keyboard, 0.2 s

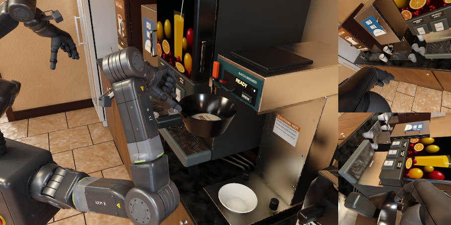R 18 337 662, 71 70 12, -15 -2 99, 39, tips 15 10 124, 15 83 125, 6 44 70, -10 41 62, -22 40 56. L -364 304 900, 0 100 0, -37 0 -93, 96, tips 15 12 123, 21 -106 124, 4 -106 125, -13 -107 122, -28 -104 102. Camera 887, 0 49 87, 100 0 0

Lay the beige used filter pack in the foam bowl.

R> d11 r4 w5 k1 e6 j6 z21 thumb 1 -8 0 index 0 9 0 middle 0 0 2 ring 0 -1 2 little 1 -2 3
